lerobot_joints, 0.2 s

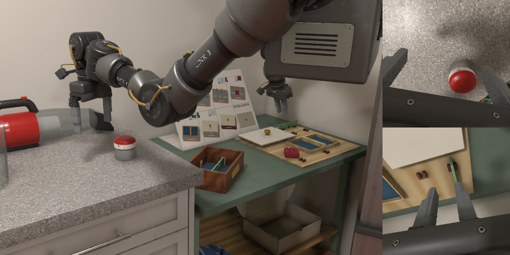R joints 71 70 -123 64 -49 -3 -149, 313 -753 886, -16 -29 -94, 87 -49 1, 26. L joints 42 -12 -10 70 -5 -113 20, 625 97 1019, 0 0 -100, 0 -100 0, 110. Torso joints 905. Base. Camera -72 866 1339, 43 -84 -31, -89 -46 1
{"right_j1.pos": 70.5, "right_j2.pos": 70.4, "right_j3.pos": -123.0, "right_j4.pos": 64.3, "right_j5.pos": -49.4, "right_j6.pos": -2.8, "right_j7.pos": -148.9, "right_grip.pos": 23, "left_j1.pos": 41.9, "left_j2.pos": -11.7, "left_j3.pos": -9.7, "left_j4.pos": 69.7, "left_j5.pos": -5.3, "left_j6.pos": -112.9, "left_j7.pos": 19.9, "left_grip.pos": 100, "t1.pos": 905.0, "forward.pos": 0.0, "left.pos": 0.0, "turn_left.pos": 0.0}

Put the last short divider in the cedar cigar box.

{"right_j1.pos": 64.2, "right_j2.pos": 66.3, "right_j3.pos": -124.1, "right_j4.pos": 52.6, "right_j5.pos": -43.5, "right_j6.pos": 3.6, "right_j7.pos": -153.4, "right_grip.pos": 23, "left_j1.pos": 42.0, "left_j2.pos": -11.7, "left_j3.pos": -9.7, "left_j4.pos": 69.5, "left_j5.pos": -5.3, "left_j6.pos": -112.8, "left_j7.pos": 19.9, "left_grip.pos": 100, "t1.pos": 904.9, "forward.pos": 0.0, "left.pos": 0.0, "turn_left.pos": 0.0}
